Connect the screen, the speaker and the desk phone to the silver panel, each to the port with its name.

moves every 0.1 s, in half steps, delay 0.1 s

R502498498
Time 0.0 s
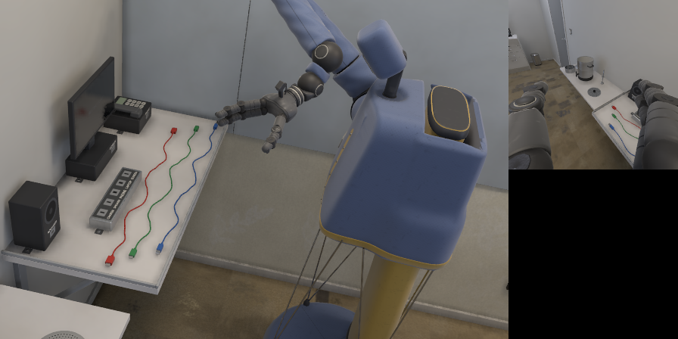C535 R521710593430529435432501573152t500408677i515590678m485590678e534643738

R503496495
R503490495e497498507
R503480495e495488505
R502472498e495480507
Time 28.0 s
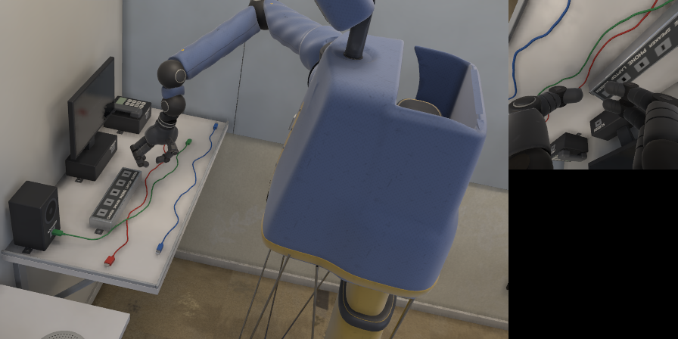C535 R452794668475596513414484451032t500472659i515526660m485527660e534676735

R541506602495528495500e590492525
R539508604495528495500e584492520
R537508602495528495500e577494516
R535508603494528493500e569492514
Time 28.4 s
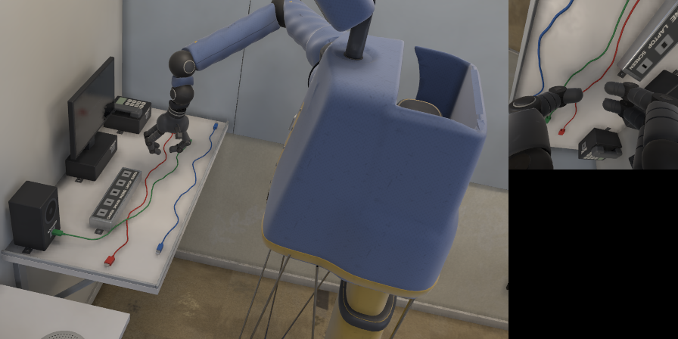C535 R460796691481597513405486471032t500472659i515526660m485527660e553674741

R535510605494530493500e562492511
R533510605494530493500e555494508
R533512605494530491500e544494507
R532510606492530492500
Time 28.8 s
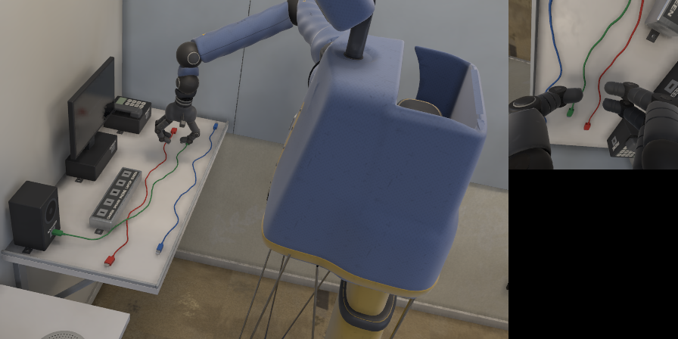C535 R467799713489599511401490492032t500472659i515526660m485527660e566672744

R531512606492530492500
R533512603494530491500
R532518599494528493500
R526522591495526495500
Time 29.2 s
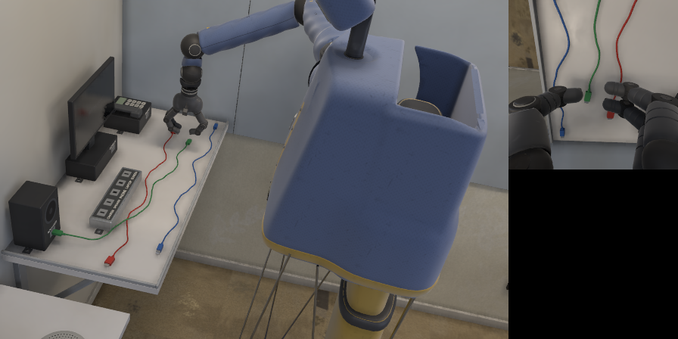C535 R475803738498600506402497517032t500472659i515526660m485527660e574672744

R520530561497518497500
R510530528500510498500
R504520509
R504508499e485502499
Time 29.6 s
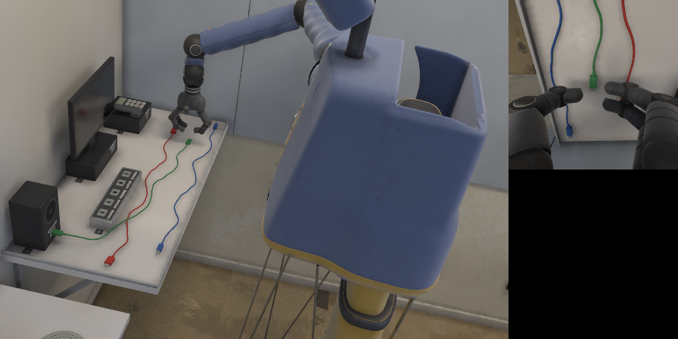C535 R478809747501600503404500527032t500472659i515526660m485527660e574674744

hold
hold
hold
hold
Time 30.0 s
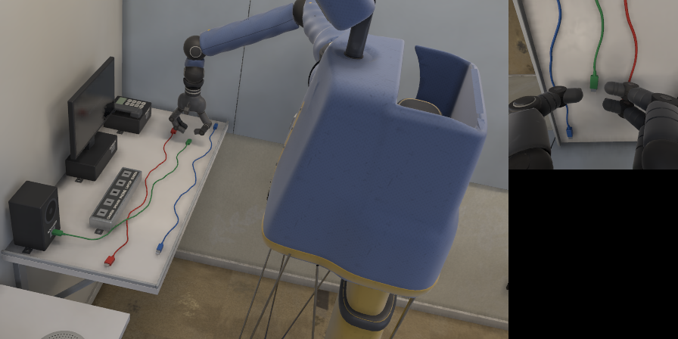C535 R478810747501600504404500526032t500472659i515526660m485527660e573673744

R497520484500500500500
R494542473
R494548471
R496540480
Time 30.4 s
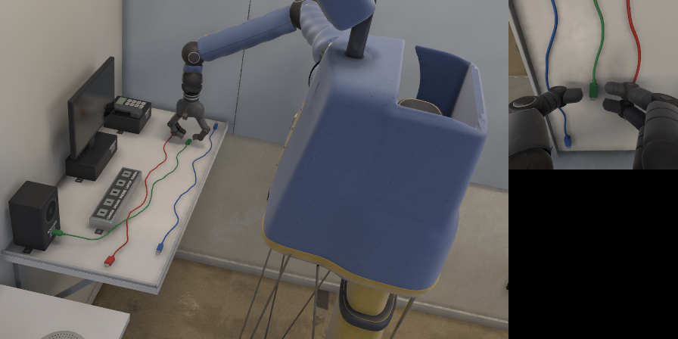C535 R477816744501600504404500526032t500472659i515526660m485527660e570675744

R499534488
R503526493
R503512497
R503502497
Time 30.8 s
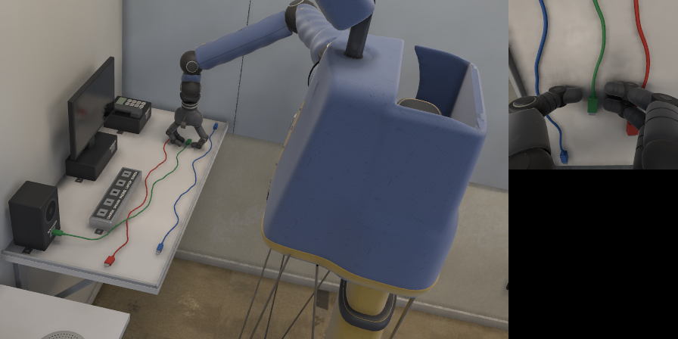C535 R476823742501600504404500526031t500473658i515526659m485527660e567679743

hold
Ri500501502
Rt500503501i500497502m500496501
R504500501502502500500t500504500i500496501
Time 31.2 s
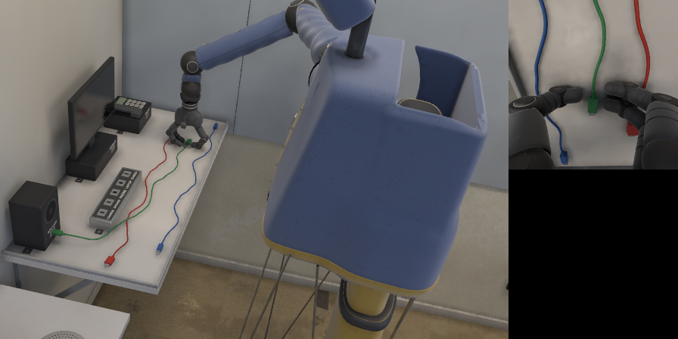C535 R476823742501600504404500526030t500473658i515525659m485526660e567679743

R505498505502504498500m500495500
Rt500503500i500496501m500495500
Rt500503500i500496501m500495500
Ri500496501m500495500
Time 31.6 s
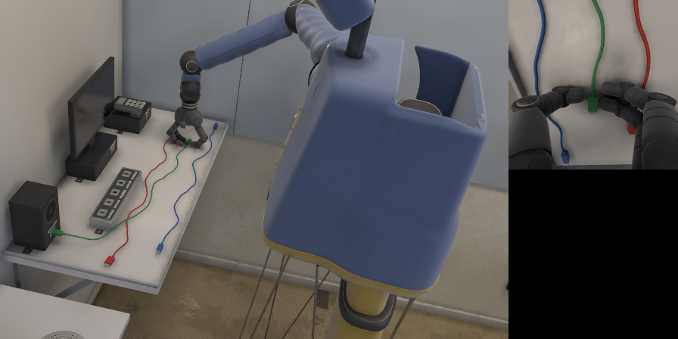C535 R476823743501600504404500528021t500477658i515521659m485521660e567679743

Rt500503500i500496501m500495500
Rt500503500i500496501m500495500
Rt500504500i500496501m500495500
Rt500499500i500496501m500500499
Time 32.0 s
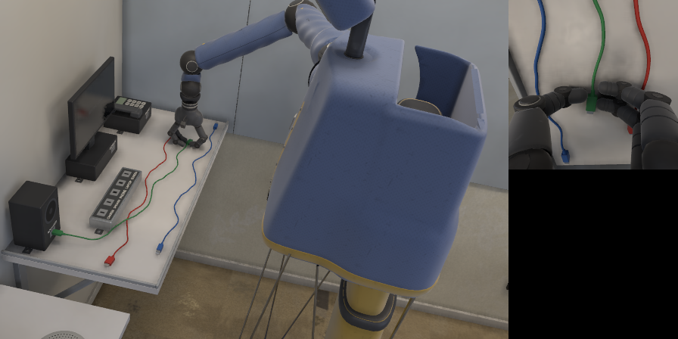C535 R476823743501600504404500528013t500480658i515516659m485516661e567679743

Rt500498500i500496501
Ri500496500m500501499
Ri500496500
Ri500496500
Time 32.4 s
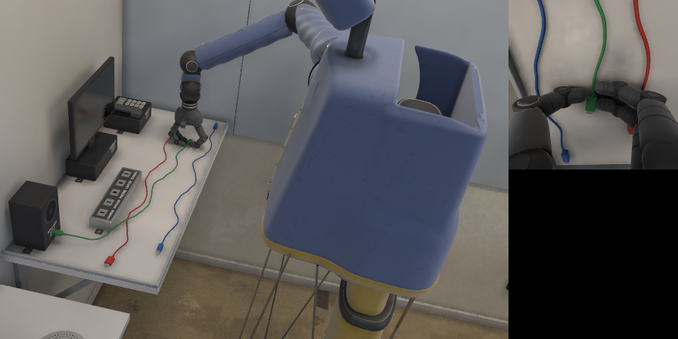C535 R476823743502600504404500528012t500479658i515511659m485516660e567679743

Ri500496501
Ri500496501
Ri500496501
Ri500496500
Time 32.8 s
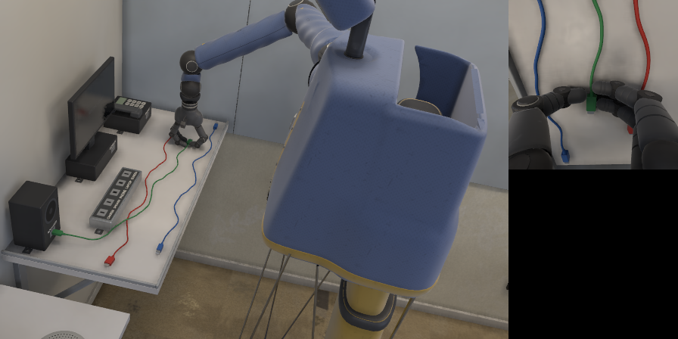C535 R476823743502600504404500528010t500478658i515506660m485517660e567679743

Rt500506498i500498499m500497499
Rt500515493i500492495m500490495
Rt500522488i500486491m500484491
Rt500522487i500484490m500482490
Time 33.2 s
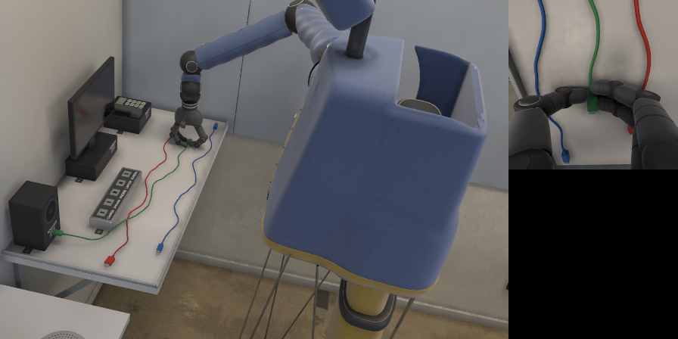C535 R477823743502600504404500528005t500482658i515505659m485516659e567679743

Rm500481490
R502498498t500519488i500486491m500482491
Ri500486492m500482492
hold
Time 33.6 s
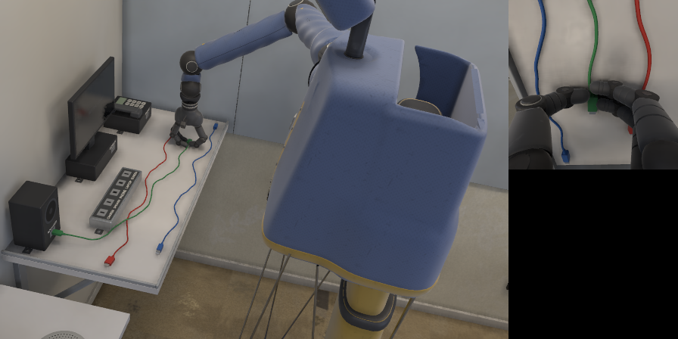C535 R477823743502600504404501528005t500483658i515504659m485516660e567679743

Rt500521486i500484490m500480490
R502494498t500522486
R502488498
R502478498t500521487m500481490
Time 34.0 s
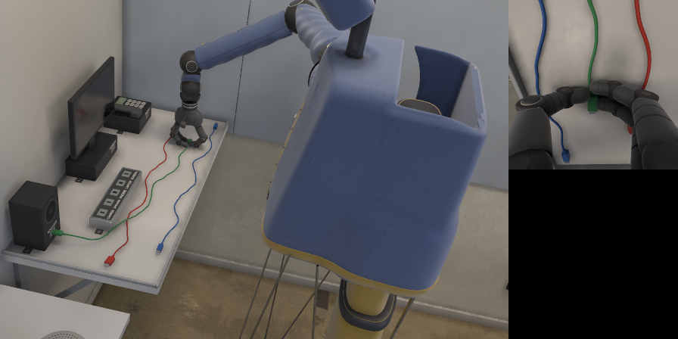C535 R477822743502600504404501528004t500483658i515503659m485516660e567679743

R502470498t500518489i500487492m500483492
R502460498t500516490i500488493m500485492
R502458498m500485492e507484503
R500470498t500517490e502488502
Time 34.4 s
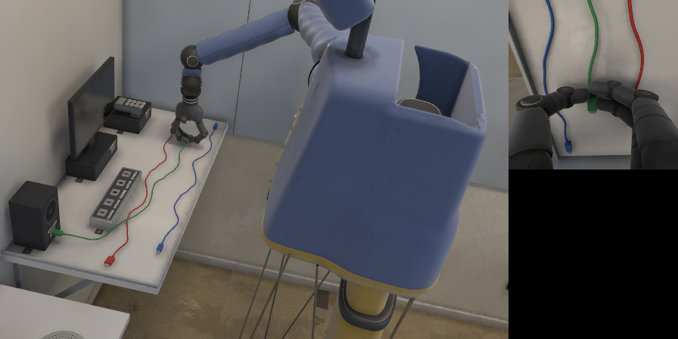C535 R477816743502600504404500528004t500483659i515503659m485516661e569677744

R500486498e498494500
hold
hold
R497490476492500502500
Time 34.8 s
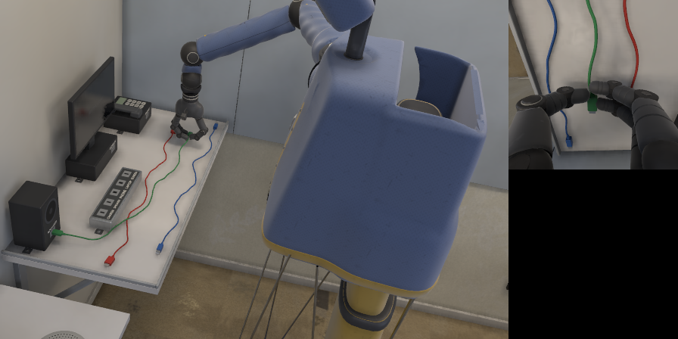C535 R477814743501600504404500528004t500483659i515503659m485516661e570675744

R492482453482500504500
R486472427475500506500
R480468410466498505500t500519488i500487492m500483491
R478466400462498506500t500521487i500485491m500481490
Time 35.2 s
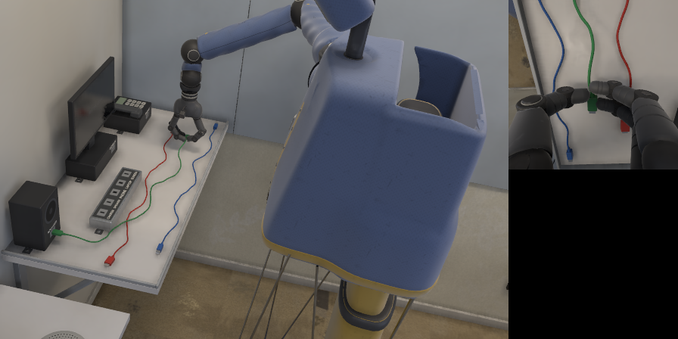C535 R474810732499600491404501528004t500483659i515503659m485516661e571675744

R478468398461498507500t500523485i500484490m500479489
R477468396461498507500i500483489e498502498
R477470396461498507500t500523484e491504498
R477470395461498507500m500478488e493510497
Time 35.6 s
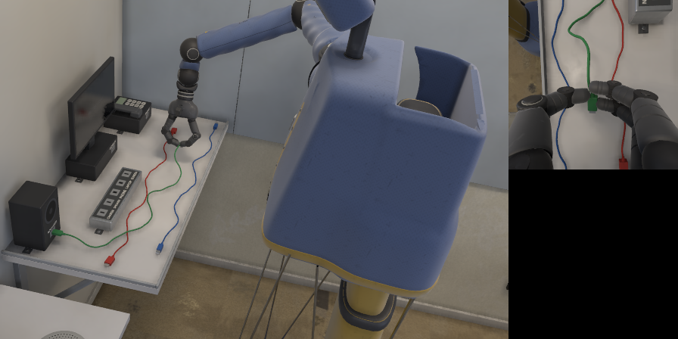C535 R468803708494592461403505525003t500483659i515503659m485516661e571675744

R478474392463498508500e493518497
R479474394463498508500e491518498
R479476394463500508500e487518497
R478480392465500508500
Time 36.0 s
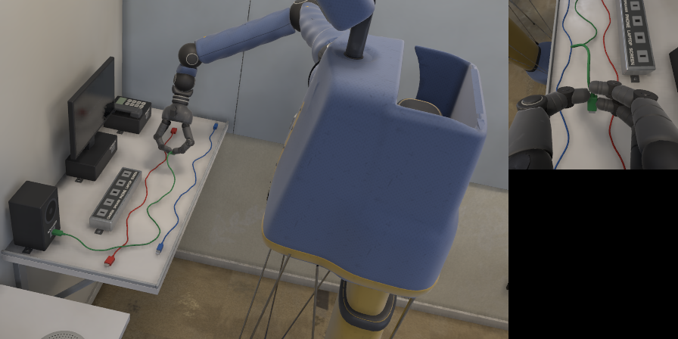C535 R463798685491579439403506523003t500483659i515503659m485515661e570678743

R478480390467498507500
R477484388467498507500
R478486390467500507500
R478490390469500507500e476538491
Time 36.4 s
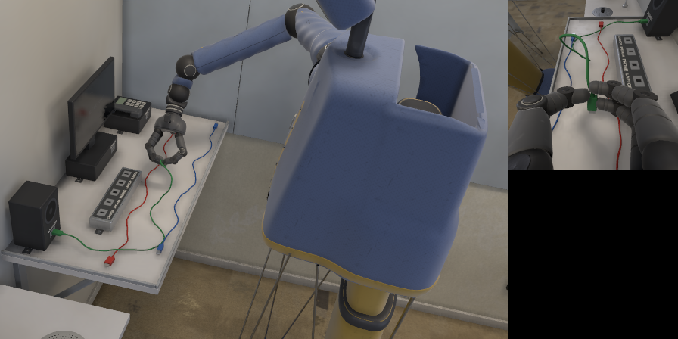C535 R458794662488562423402508521003t500483659i515502659m485515661e566685742

R478492390469500507500e473538490
R477492388471500508500
R477494388471500508500
R477496386471500508500
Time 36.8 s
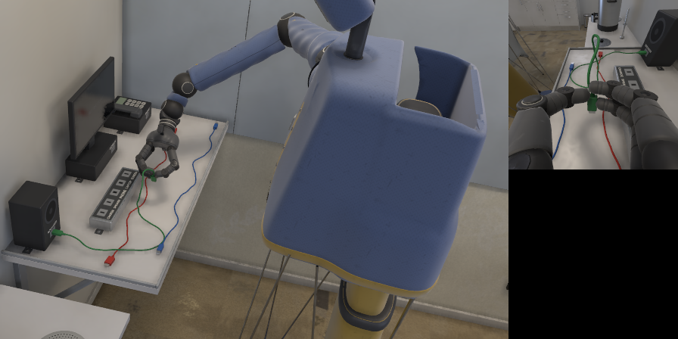C535 R454793642487547413402507519003t500483659i515502659m485515661e561691740

R472498391471500506500
R451498408469502507500e448568468
R430498432467502507500e440572462
R411500479471502508500
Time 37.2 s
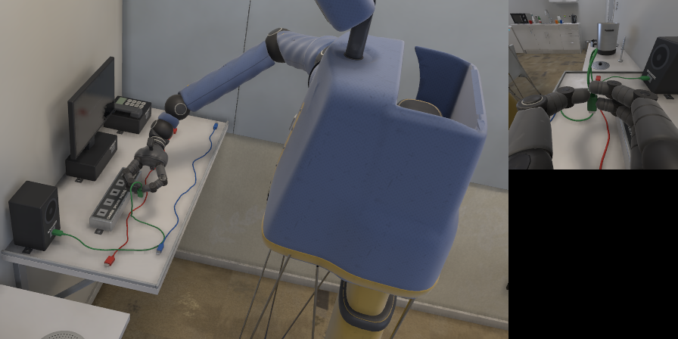C535 R443792621486524404402507516003t500483659i515502659m485515661e549707733

R406504521479502507500
R408504545483502506500
R418508547486500503500
R444520533490500502500
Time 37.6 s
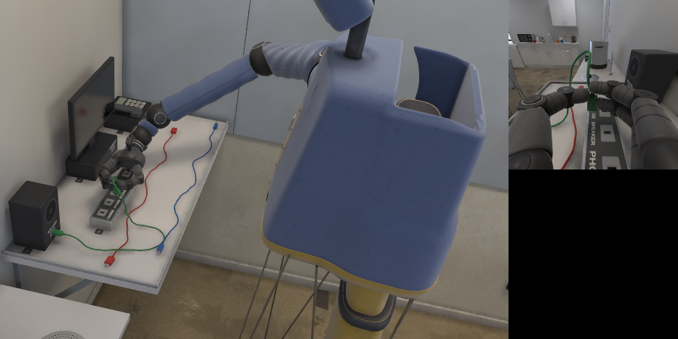C535 R426793627485511402401506516003t500483659i515502659m485515661e540715727

R469526515
R491522504
R498508498500502502500
hold
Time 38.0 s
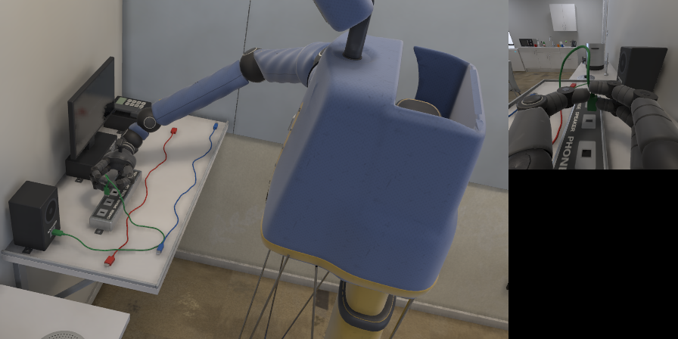C535 R419797630485508401401506515003t500483659i515502659m485515661e533720722

hold
hold
R508506498501502506500
R514514499503504512500
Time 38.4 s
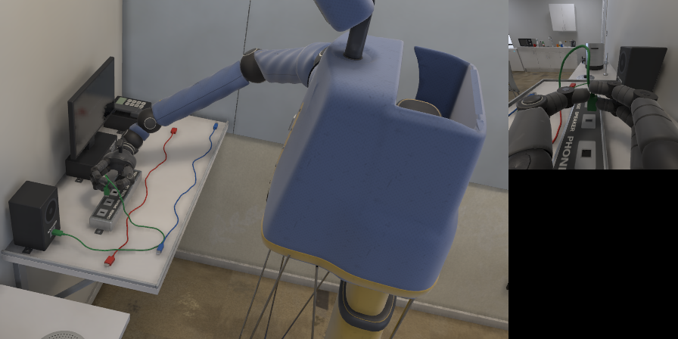C535 R420798630484508402401505516003t500483659i515502659m485515661e534720722

R514518499502504510500
R507516496501502506500e495504495
R502514491e488504492
R499510488e488508492
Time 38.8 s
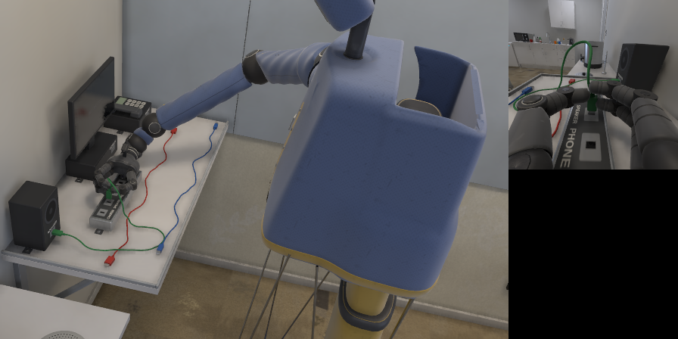C535 R421802630482508402402500518003t500483659i515502659m485515661e535721722

R500510492e492512492
R501506496
R502512498
R502518500
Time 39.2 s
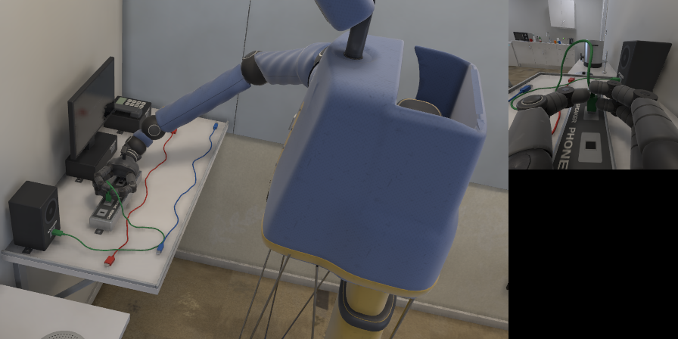C535 R421804630482508402402500518003t500483659i515503659m485515661e534722721

R502520500
R502518498
hold
R502516498
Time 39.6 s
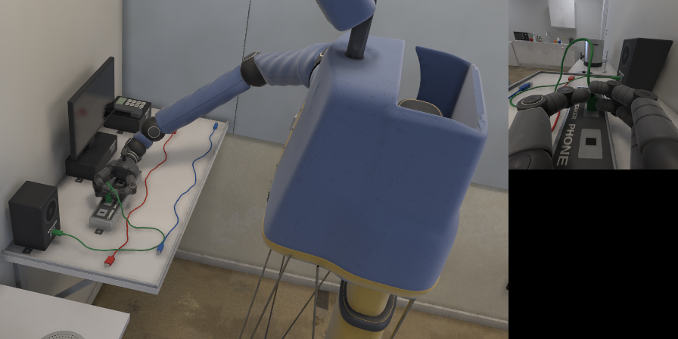C535 R421805630482508402402500518003t500483659i515503659m485515661e533723721

hold
hold
R502510500
R500502498
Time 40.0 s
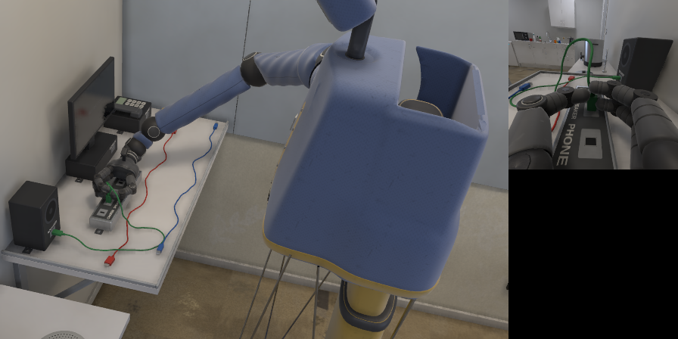C535 R421805630482508402402500518003t500483659i515503659m485515661e533723721

R500498498
R500496498
hold
R500496498
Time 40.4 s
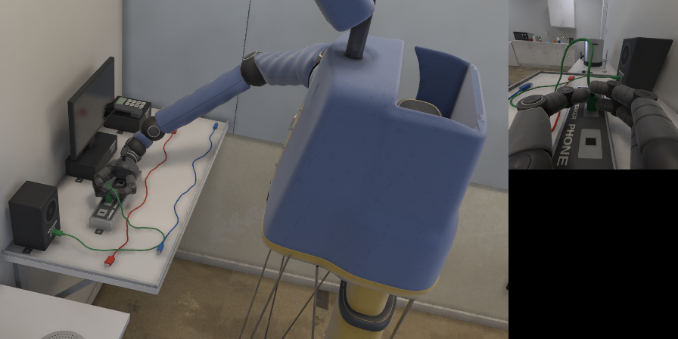C535 R421805630482508402402501518003t500483659i515502659m485515661e534723721

hold
hold
R500502498
R500508498
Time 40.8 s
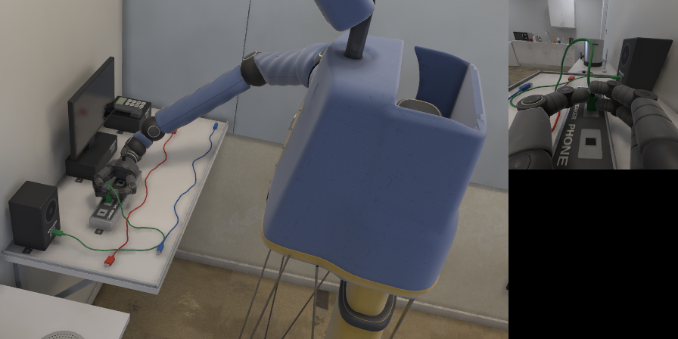C535 R421805630482508402402501518003t500483659i515502659m485515661e534723721

R500508498500500502500
hold
hold
R500506498t500521486i500486490m500482489
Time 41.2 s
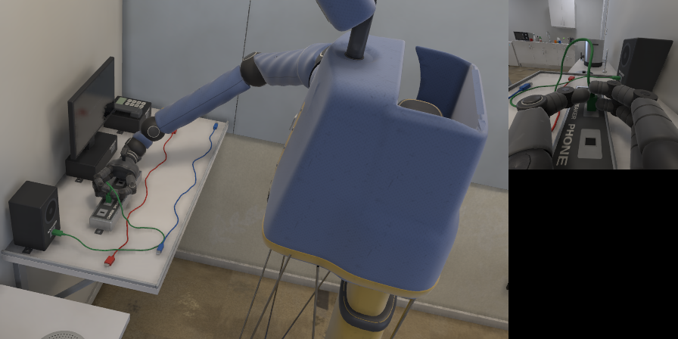C535 R421805630483508402402500517003t500483659i515502659m485515661e533723721

R500504498t500509494i500501496m500493494
Rt500495498i500515500m500507498
Rt500489500i500521500m500511499
Rt500488501i500523502m500512500
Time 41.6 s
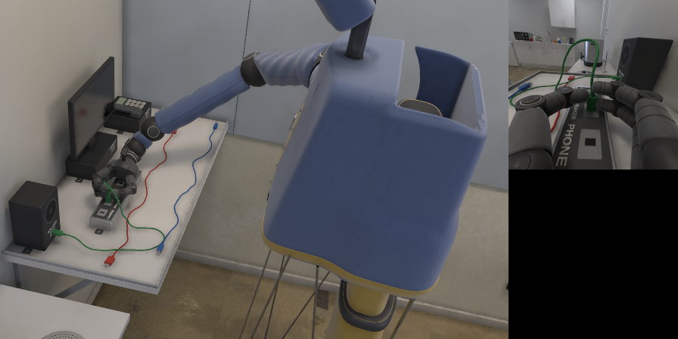C535 R421806630482508402402500518016t500478658i515514659m485519659e533723721

Rt500491501i500513502m500508501
Rt500498500i500505501m500503501
R504494499502500500500
R506494511508500498500
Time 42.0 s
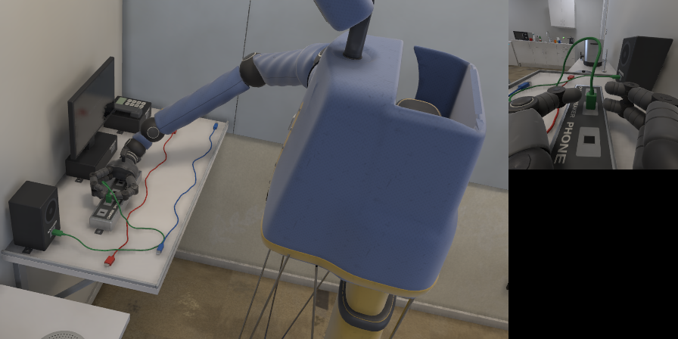C535 R421806630482508402402500518034t500471659i515527660m485527660e533723721

R508492525516500497500m500499500
R508488537524500497500
R509488543528500496500
R513486548529502494500
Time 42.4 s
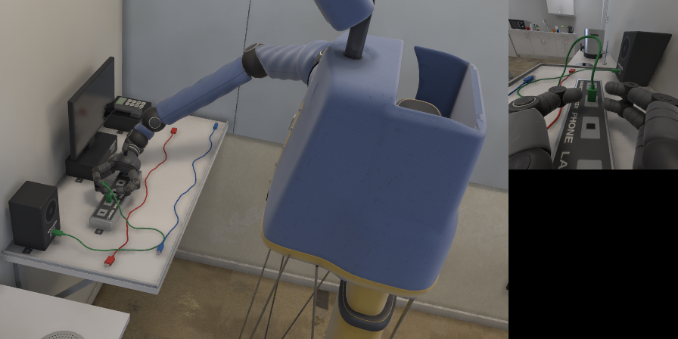C535 R422804637482523404402500518032t500472659i515527660m485526660e535713726

R520484553531504493500e514426534
R528480561535506492500
R532476569537508492500
R537476574539508491500
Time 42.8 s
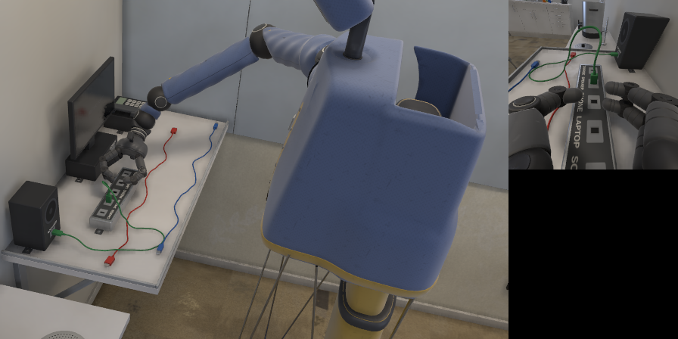C535 R427802651479546414403500523032t500472659i515527660m485526660e542697734

R542478577539506493500
R547478584538504496500e549432526
R552476589538502498500e550436524
R555478592537500500500e558444520
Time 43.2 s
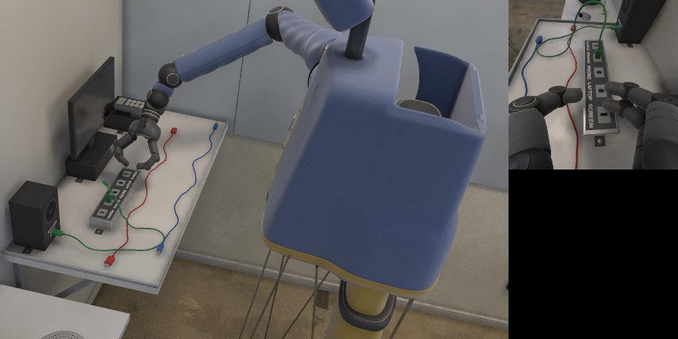C535 R436799667478566428404497527032t500472659i515527660m485526660e550686739

R557478592535498500500e557454516
R557480590535498500500e554458513
R555480592535498500500
R553486593534496499500
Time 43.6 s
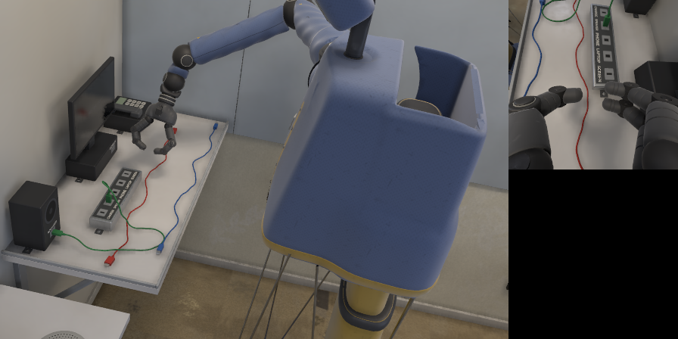C535 R447795687477581447404489525032t500472659i515527660m485526660e564675743

R548490598534496497500
R540494598532498495500
R533498601531498493500
R525502603529496492500e498488500
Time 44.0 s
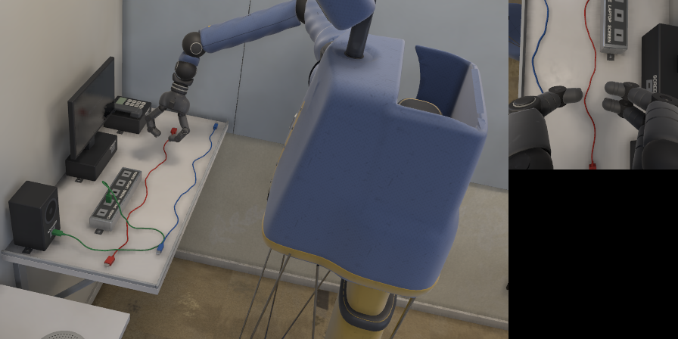C535 R457794709479592467403485521032t500472659i515527660m485526660e574670744

R519506604528496490500e484490500
R511512604526498488500e467496499
R507516605526498486500e454500498
R501518606525498484500e443504494
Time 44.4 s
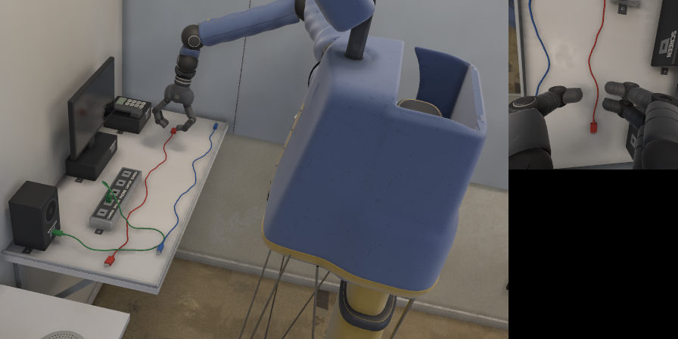C535 R461798735487598486402490516032t500472659i515527660m485526660e571668744

R499520605523498485500e435502492
R500526600523498485500
R501534590522498487500
R499536560514500491500
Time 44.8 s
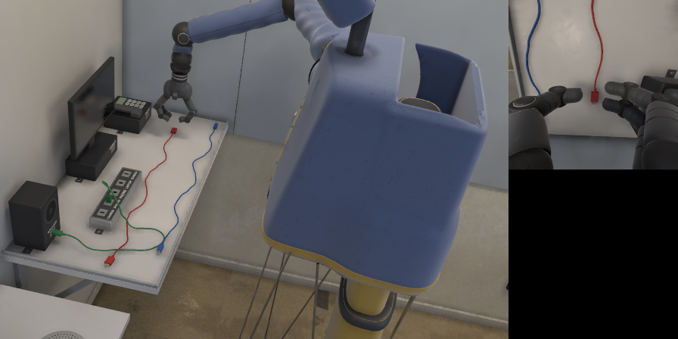C535 R462803757498600501401498513032t500472659i515527660m485526660e560669743

R499534531509500496500
R500524508
R502510500
R501500496502500500500
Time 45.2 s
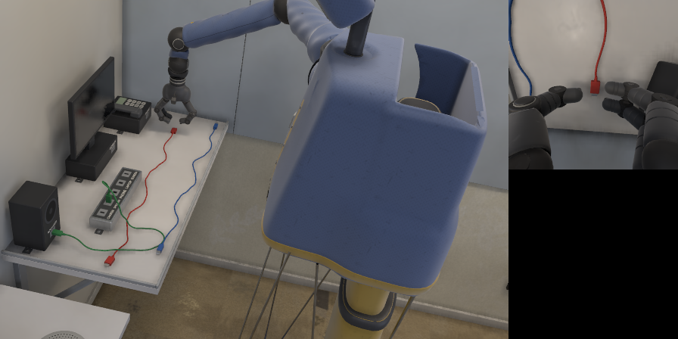C535 R462809762500600504401499513032t500472659i515527660m485526660e557671742

hold
hold
hold
R502506498500494500500
